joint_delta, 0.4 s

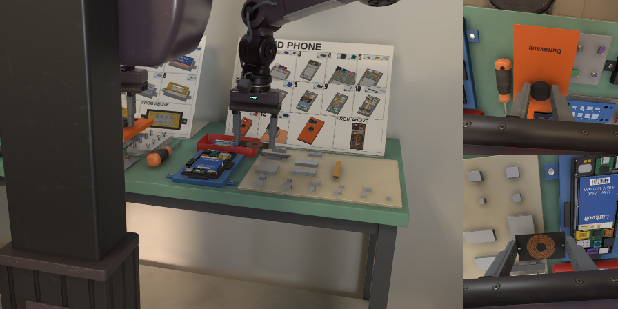R joints 79 37 -101 98 -73 -12 151, 450 -148 921, 1 0 -100, 1 100 0, 70. L joints 78 43 -96 109 -80 -13 155, 412 158 953, 0 0 -100, 0 100 0, 28. Torso joints 840. Base. Camera -723 -377 1283, 92 22 -31, 24 -97 2

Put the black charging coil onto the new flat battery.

R465384515511473459626490 L500500500500500500500472 B500500500
